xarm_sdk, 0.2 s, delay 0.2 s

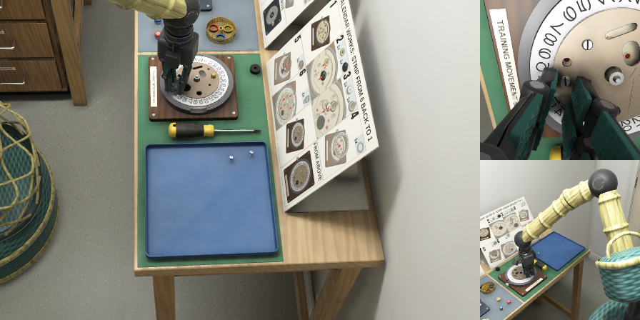R 660 -271 57, -4 -5 -100, 88 -48 -1, 17. Camera 477 -1299 1396, 18 50 -85, 97 -23 7
arm.set_servo_cartesian([660.1, -271.0, 57.4, -179.3, 3.9, 61.1])
arm.set_gripper_position(128)

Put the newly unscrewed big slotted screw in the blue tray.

arm.set_servo_cartesian([652.5, -260.5, 58.9, -179.6, 4.6, 15.7])
